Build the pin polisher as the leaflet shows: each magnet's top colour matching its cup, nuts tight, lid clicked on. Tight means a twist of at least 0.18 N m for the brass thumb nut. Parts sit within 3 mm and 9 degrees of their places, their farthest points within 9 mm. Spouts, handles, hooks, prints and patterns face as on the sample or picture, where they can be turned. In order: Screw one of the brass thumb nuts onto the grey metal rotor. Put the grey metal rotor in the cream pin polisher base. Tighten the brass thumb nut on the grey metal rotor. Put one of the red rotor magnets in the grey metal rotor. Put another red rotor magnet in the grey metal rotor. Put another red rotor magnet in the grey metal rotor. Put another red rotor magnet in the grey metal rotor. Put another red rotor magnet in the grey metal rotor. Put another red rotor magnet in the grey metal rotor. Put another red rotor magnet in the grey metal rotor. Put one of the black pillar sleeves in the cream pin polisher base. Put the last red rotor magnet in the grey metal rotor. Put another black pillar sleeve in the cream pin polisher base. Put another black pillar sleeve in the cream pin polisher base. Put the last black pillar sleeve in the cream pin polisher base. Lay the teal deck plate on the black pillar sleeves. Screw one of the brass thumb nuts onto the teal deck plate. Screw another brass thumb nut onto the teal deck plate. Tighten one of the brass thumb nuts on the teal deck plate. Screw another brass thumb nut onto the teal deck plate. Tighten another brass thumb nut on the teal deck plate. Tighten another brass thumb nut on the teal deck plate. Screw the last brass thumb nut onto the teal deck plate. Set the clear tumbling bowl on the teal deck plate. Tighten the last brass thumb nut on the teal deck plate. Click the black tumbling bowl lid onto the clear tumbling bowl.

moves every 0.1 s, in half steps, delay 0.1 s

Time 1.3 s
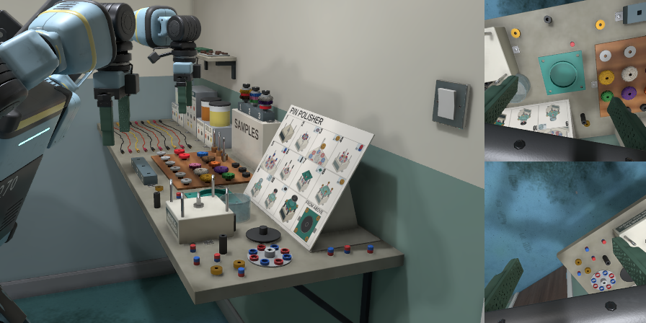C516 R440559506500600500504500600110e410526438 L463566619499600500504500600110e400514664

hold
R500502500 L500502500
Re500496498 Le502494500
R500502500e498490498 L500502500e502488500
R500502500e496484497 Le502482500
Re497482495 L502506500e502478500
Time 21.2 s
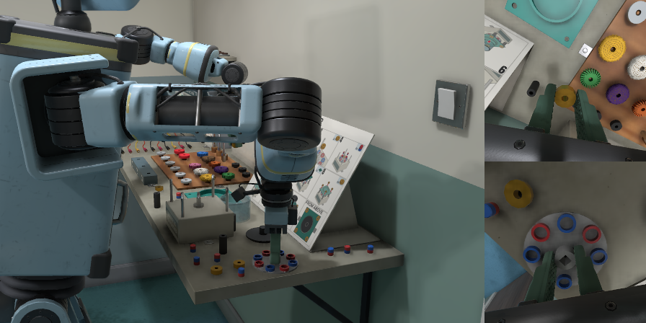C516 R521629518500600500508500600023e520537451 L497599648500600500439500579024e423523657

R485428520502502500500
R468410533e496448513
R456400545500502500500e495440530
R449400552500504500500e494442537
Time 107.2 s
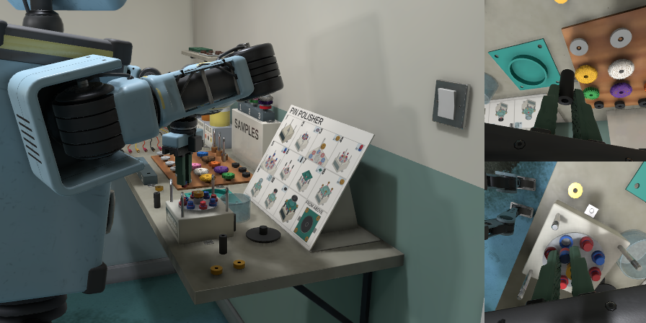C516 R466602567500600500549500587013e507527504 L457599644540591493516500599017e360533635

hold
hold
R500516500
R500532498498500498500
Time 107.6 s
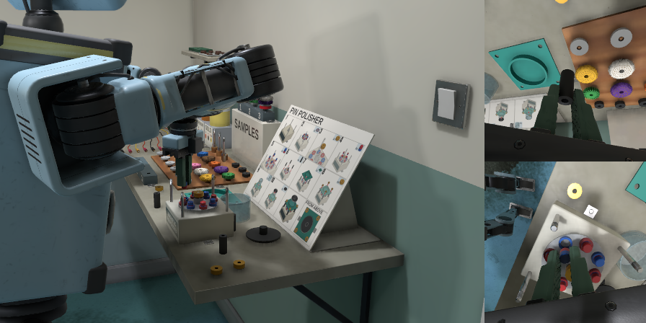C516 R466603567500600500549500587013e507527504 L457599644540591493516500599017e360533635

R500534498
R500524500
R500520500
R500518500
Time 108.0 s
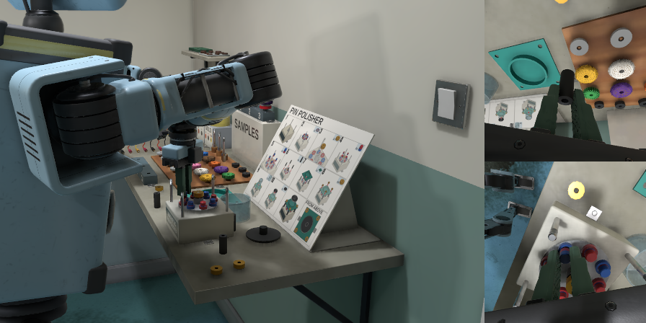C516 R466609567501600499549500587013e507531506 L457599644540591493516500599017e360533635

hold
hold
hold
R500502500500500500508 L501496480500504500500
L501492456500510500500
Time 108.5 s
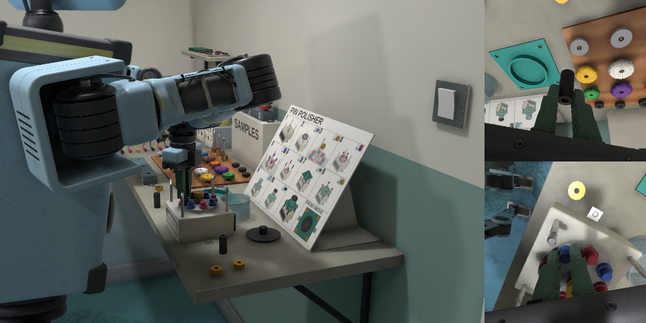C516 R466611567501600499549500587013e507532506 L457599644540591493516500599017e360533635

L500488425500518500500
R500496500 L503484399500524500500
R500478500 L503482385500528500500
R503458496500498500500 L502482379500530500500e516484501
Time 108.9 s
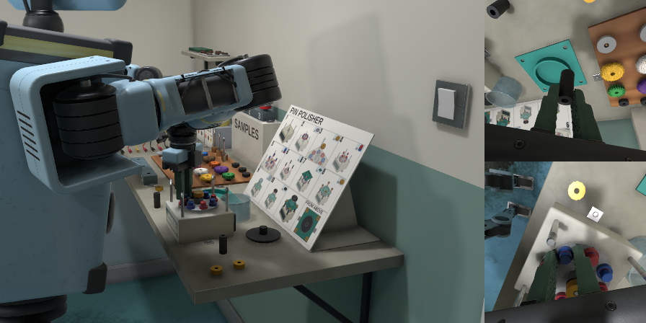C516 R466611567501600499549500587021e507532506 L457596629539591488528500596017e359532635

R513436480500492500500 L502480377500530500500e526478500
R525426458500486500500 L502480377500530500500e536480500
R544438430500480500500 L502480377500530500500e542482501
R556464408500476502500 L502484379500530502500e557482499
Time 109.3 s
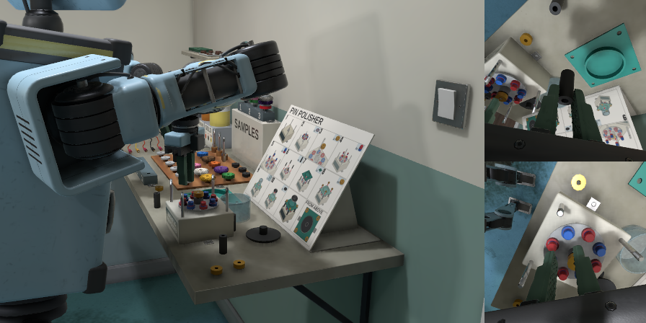C516 R469598562501600500544500590021e510524500 L458592603536591481549499587017e365529635

R562488397500476502500 L501484383500528502500e563480496
R564508397500476500500 L502482393498526500500e560478494
R559522402500478500500 L499488421498520500500
R551526411500482500500e529510401 L500492449500512500500
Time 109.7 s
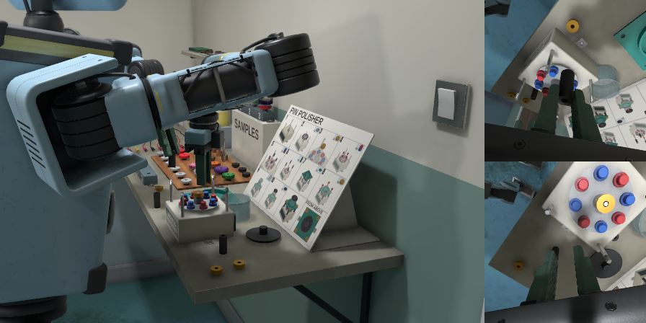C516 R482594541500600500527500596021e522522477 L458588577530592474566500575017e378524634

R539522434498486500500 L500494476500506500500
R526514456498490500500 L499498492
R512508478
hold
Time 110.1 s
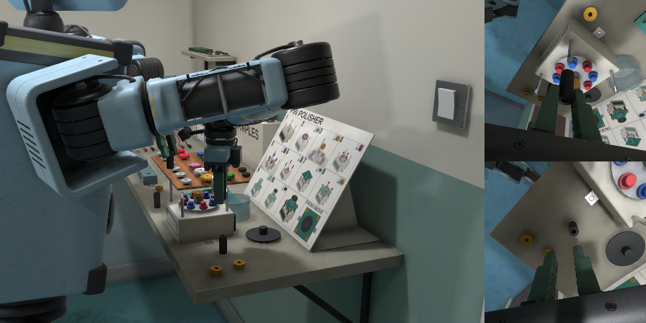C516 R491599526500600500516500599021e526524460 L458587570529592472570500571017e383522633

hold
hold
L502516500498500500500
L502530500
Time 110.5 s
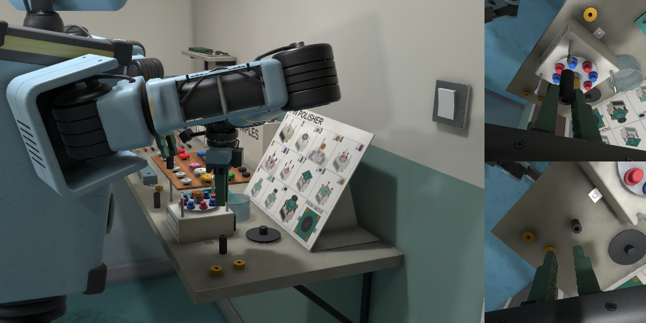C516 R491599525500600500516500599021e526524459 L458587570529591472570500571017e383523634

L500532502
L500524500
R500500500 L500520500
L500522500
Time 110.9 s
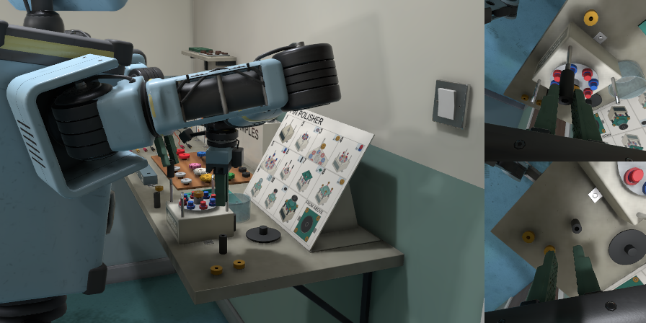C516 R491599525500600500516500599021e526524459 L458593570529591471570501571017e383526634

L500534500
L500546500
L500550502e510520500
L500552502e510520500
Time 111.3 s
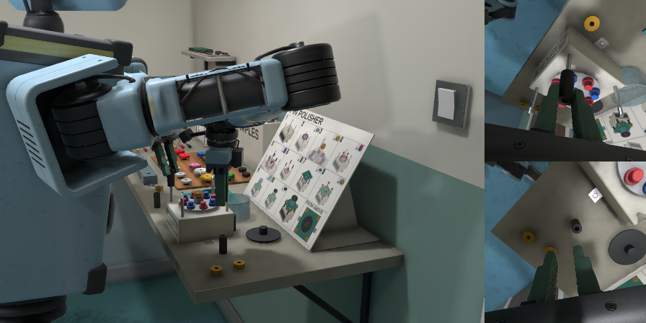C516 R491599525500600500516500599021e526524459 L458600570529591471570501571017e385530634

L500540502e508516499
L500528502
L500512502
L500504502
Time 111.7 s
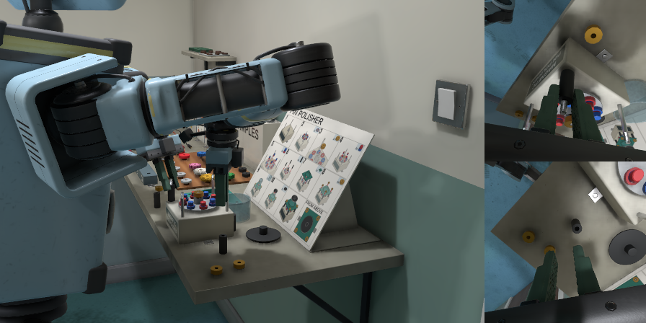C516 R491599525500600500516500599021e526524459 L458609570529591470570501571017e386533634

hold
hold
L500500500
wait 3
R501508504500484500514 L500500502500500500514
R501520508500466500500
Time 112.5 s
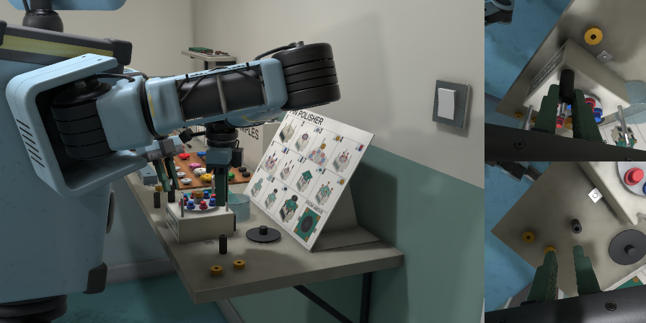C516 R491599525500600500516500599021e526524459 L458609570529591471570501571017e387534634

R500534514500446500500
R501546518500430500500 L502496500
R501552518500424500500e499526528 L500482500
R499550518500428500500 L500464500
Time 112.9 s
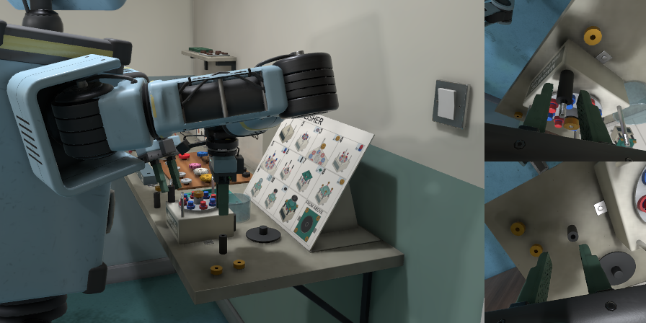C516 R491606528500600500478500597035e526529463 L458609570529591471570501571031e387534634

R498542512502450500500 L500436500
R499534506502474500500 L499418504500494500500
R502520502500490498500 L492432521505470507500e481452495
R500506500 L485460540510442516500
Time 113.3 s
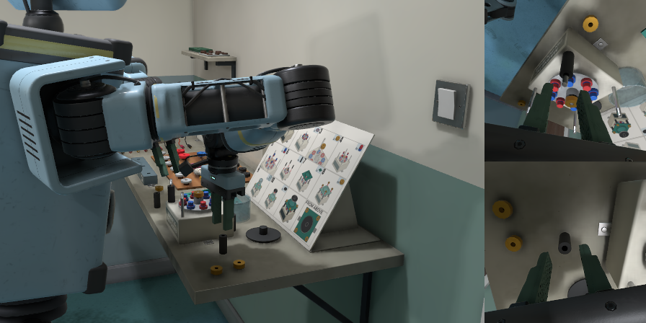C516 R491616531500600500443500582035e526534467 L458596571530591471569500573031e383528634

R500500500500500500500 L479486555511428520500
L476508561509426522504
L473528566505424521500
L470546570502424523500e493506503
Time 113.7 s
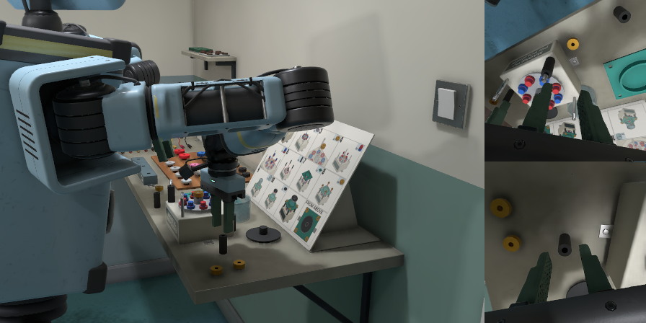C516 R491617531500600500442500581035e526534468 L453592582525596492527501596035e381521633

L468562570498426524500e495514503
L468568568496428522500
L470570558495432519500
L474568546493438517500
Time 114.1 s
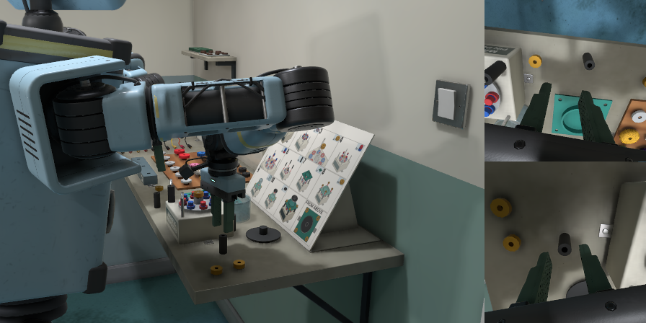C516 R492616531500600500442500581035e526534468 L447604597510600502471501596035e379525634

L485552530494460511500
L493536515497482506500
L497518504
hold
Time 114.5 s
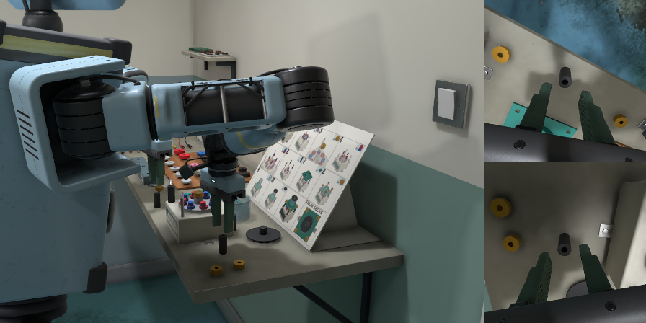C516 R491617531500600500442500581035e526534468 L443616604500600500442500581035e379531635

hold
L500500500
R500504500 L500502500
R500518500 L500512498
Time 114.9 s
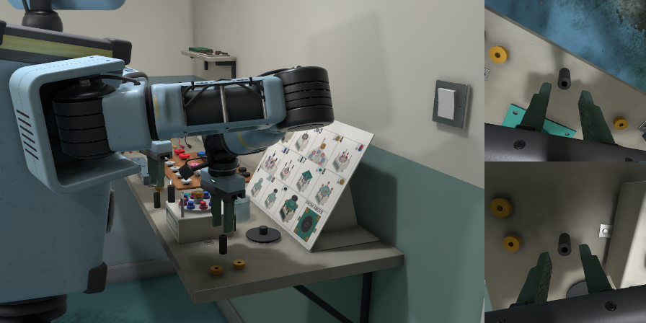C516 R491617531500600500442500581035e526534468 L443617604500600500442500581035e379531635

R502534498 L499524496e510504500
R502538498 L498534498
R502532500 L502536500
R500518500 L500532500
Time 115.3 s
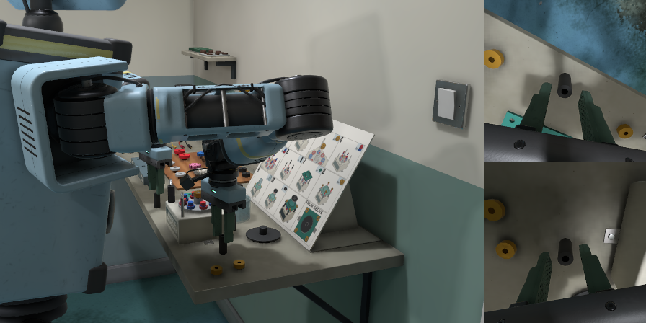C516 R492623531500600500442500581035e526538469 L443622603500600500442500581035e380533635

R500506500 L500522500
L500510500
hold
hold
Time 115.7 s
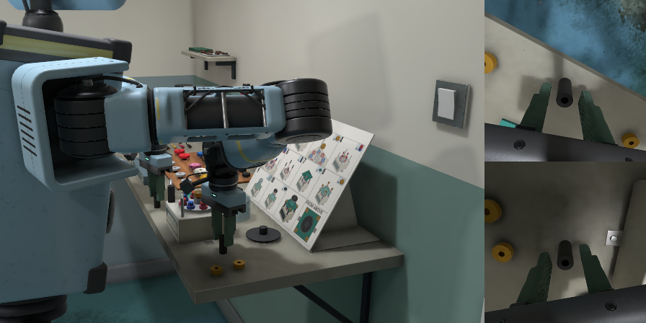C516 R492625531500600500442500581035e526539469 L443626603500600500442500581035e382535635

R500500500500500500479
hold
hold
hold
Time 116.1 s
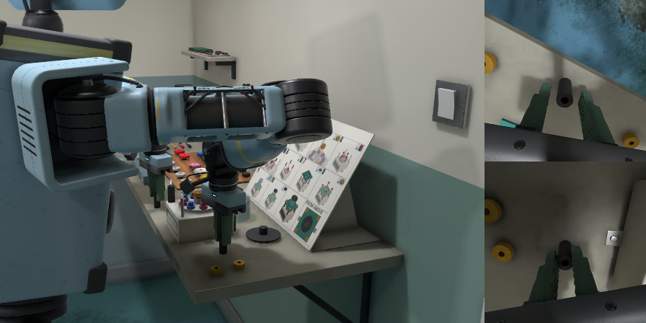C516 R492625531500600500442500581017e526539469 L443626603500600500442500581035e382535635

L500500500500500500479
hold
hold
hold
hold
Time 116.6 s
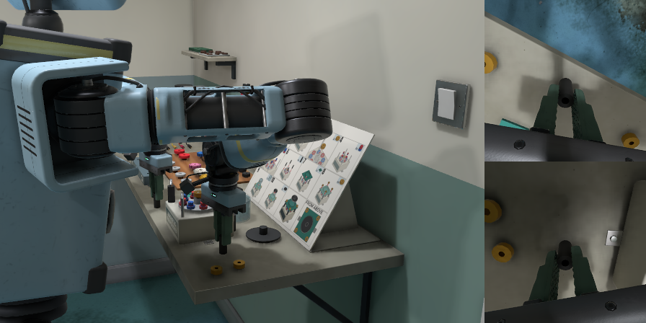C516 R492625531500600500442500581017e526539469 L443626603500600500442500581017e382535635

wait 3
R500482500 L500482498
R500462502 L501460496
R501438508500502500500 L501434482
R502420514500506500500 L502420466e501458496
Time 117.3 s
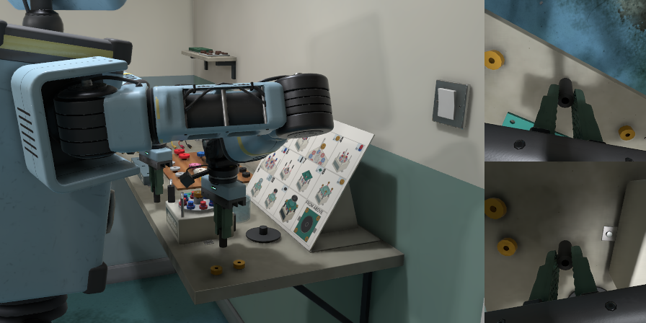C516 R492619531500600500442500581017e526537468 L443620603500600500442500581017e381534635

R502406525500508500500e493444503 L506414454e512452492
R503402533500508500500e490442512 L507422448e518458491
R505402543500510500500e487448520 L505442456
R506412552500512500500e485458530 L503466472
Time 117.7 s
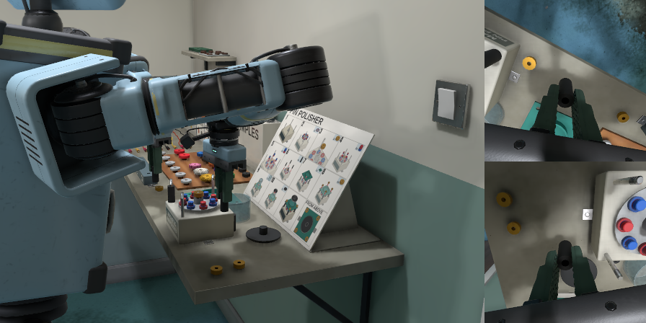C516 R492599537500600500447500585017e525526469 L444603593500600500442500582017e382524634

R505430566500512500500e480468545 L502480486
R504458572500512500500
R502486559500510500500
R501504541500506500500
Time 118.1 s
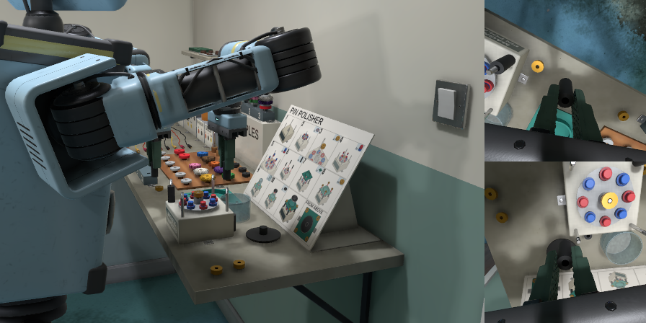C516 R493586551500600500455500589017e521519478 L444599590500600500442500582017e384522633

R503506519500504500500
hold
R500502500
R500502500
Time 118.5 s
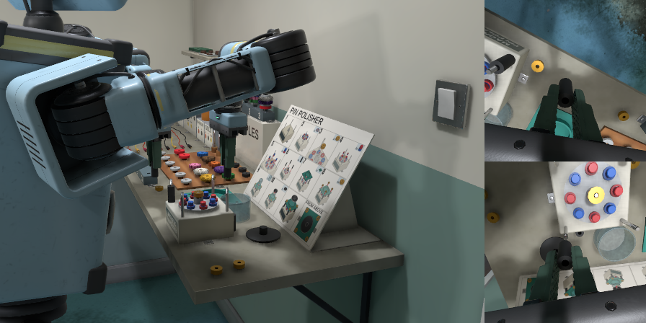C516 R493586555500600500457500590017e519520483 L444599590500600500442500581017e384522633

hold
hold
R500514500
R498530502
R498532502
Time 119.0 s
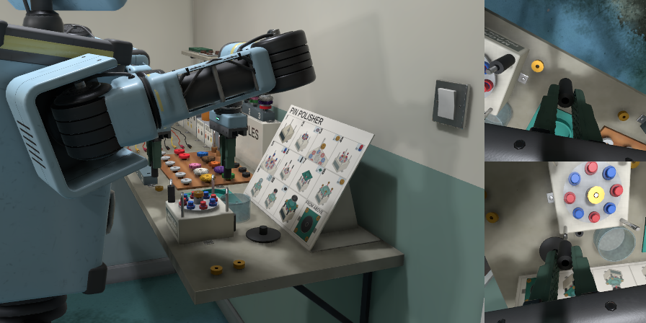C516 R493588555500600500457500590017e519520483 L444599590500600500442500581017e384522633

R500524502
R500520500
R500522498
R500532498
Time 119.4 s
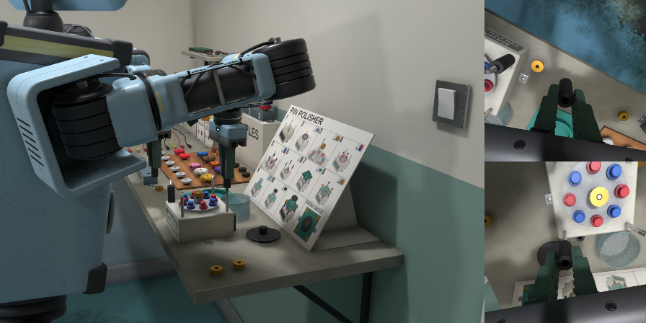C516 R493594555500600500457500590017e520524484 L444599590500600500442500581017e384522633

R498544500
R498552500
R500552500e498522510
R500538500
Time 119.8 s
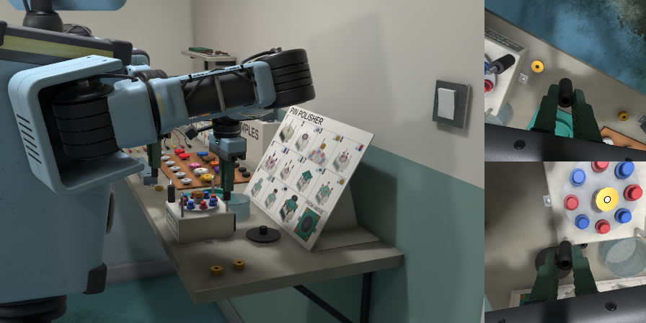C516 R493603555500600500457500590017e520529485 L444599590500600500442500581017e384522633

R500524500
R498514500
R500504500
hold
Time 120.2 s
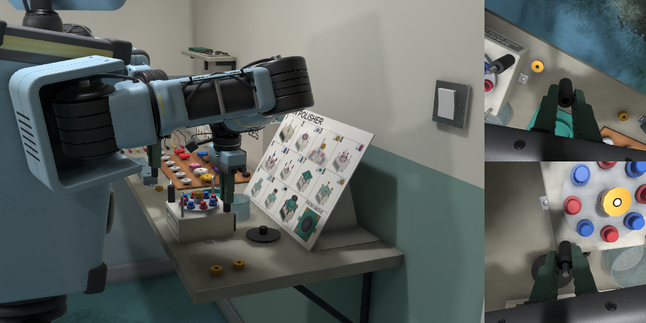C516 R493609555500600500457500590017e520531486 L444599590500600500442500581017e384522633

hold
R500500500500500500514 L513498508500498500500
L530494517500496500500
L552488527500494500500
R500496500 L569484534500494500500
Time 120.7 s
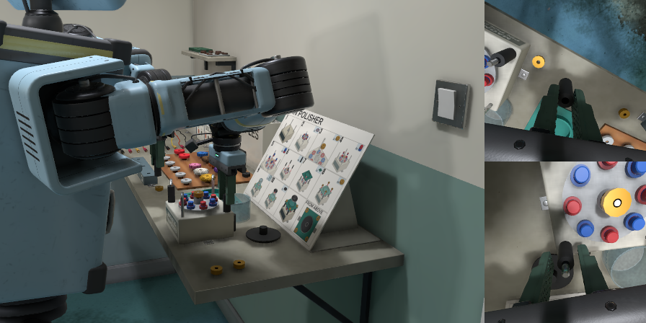C516 R493609555500600500457500590031e520531486 L447599592500600500441500581017e385522633

R500480500 L585480526500492500500
R502458500 L596476508500488498500e573486474
R505428497 L595472479502488498500e583480465
R510410488 L585472455502488498500e582482459
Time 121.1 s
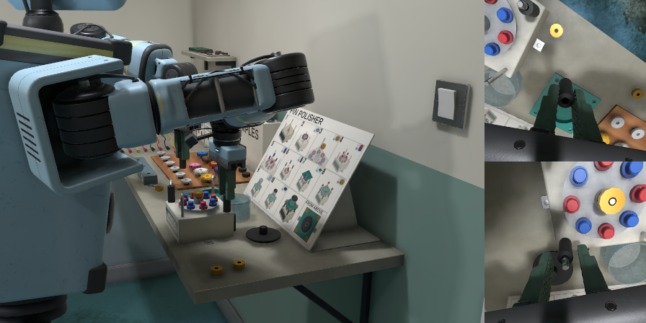C516 R493604555500600500457500590031e520529485 L465595597499600499435500576017e397520629

R531422459 L567476440500490500500e574488460
R556450434 L551478438498492498500e559488463
R557508428 L535488449
R548548441 L522490465500496500500
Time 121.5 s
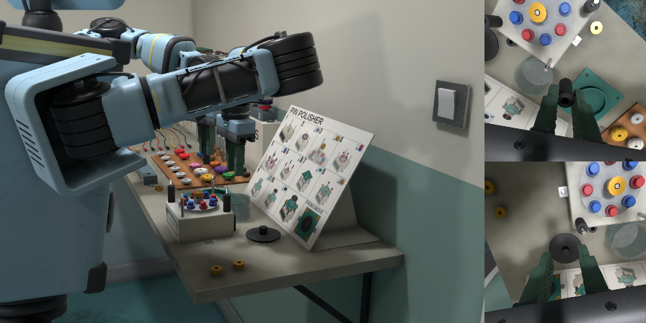C516 R500589547500600500457500590031e523521474 L480589585500600500430500571017e414517621

R531558461 L509496483
R516544478
R505522493
L500500502
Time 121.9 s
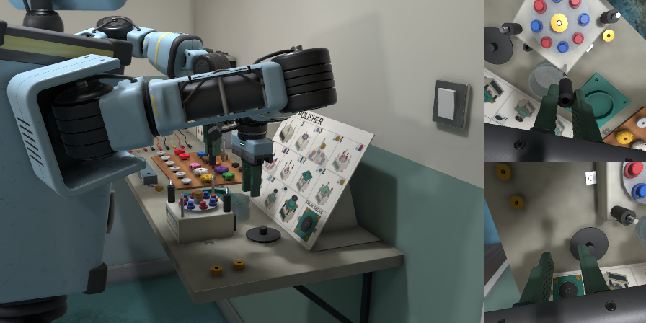C516 R507598537500600500457500590031e526526464 L483588580500600500428500570017e417517618

hold
hold
L500516500
L500532500
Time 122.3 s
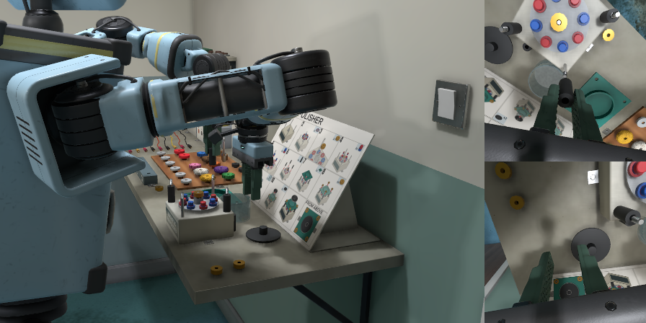C516 R507599537500600500457500590031e526527464 L483588581500600500428500570017e417517618

L500532498
L502524498
L502520500
L500522500
